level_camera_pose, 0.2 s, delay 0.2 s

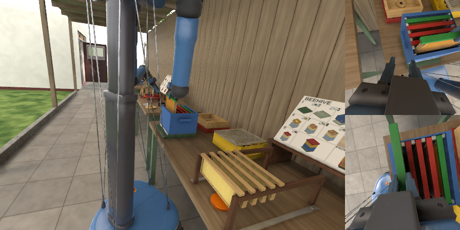R 11 233 1252, -14 91 40, 95 0 33, 20. L -110 216 1420, 64 77 -2, -4 0 -100, 36. Base. Camera 1227, 3 29 96, 100 -9 0
R503558563486591540595500533020 L473554605564577498496500400036 B500500500

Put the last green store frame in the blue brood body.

R503578563486590541595500533000
